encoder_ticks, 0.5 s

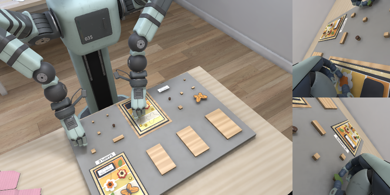R joints 138 34 20 124 28 21 -18, 487 -236 823, 0 0 -100, 100 -1 0, 4, tips 14 26 90, 15 49 91, 5 37 59, -8 34 52. L joints 123 8 48 111 32 16 -21, 484 -13 821, -1 0 -100, -87 49 1, 9, tips 14 -23 89, 15 -53 90, 6 -37 57, -8 -35 51. Torso joints 628. Base. Camera 1006 -243 1516, -61 32 -73, 51 86 -5
3619,2429,2275,3459,2368,2290,1841,4,14,26,90,15,49,91,5,37,59,-8,34,52,3444,2139,2593,3307,2415,2226,1808,9,14,-23,89,15,-53,90,6,-37,57,-8,-35,51,628,0,0,2048

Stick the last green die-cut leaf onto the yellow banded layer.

3617,2428,2276,3458,2368,2290,1842,2,14,27,89,15,46,90,5,37,58,-8,35,51,3442,2139,2591,3307,2414,2227,1806,37,10,-4,90,12,-74,90,6,-37,62,-8,-34,55,628,0,0,2048
